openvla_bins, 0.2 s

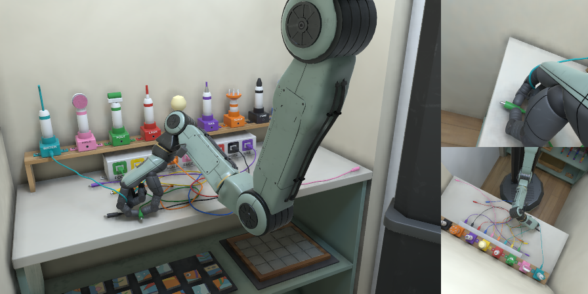R -208 184 1029, 7 99 12, -98 9 -19, 0, tips 22 48 127, 25 71 130, 9 53 75, -13 52 67. Base. Camera 533, -2 -94 -35

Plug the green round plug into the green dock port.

128 132 129 128 128 128 1 127 122 133 127 133 132 128 128 130 128 127 130 128 128 128
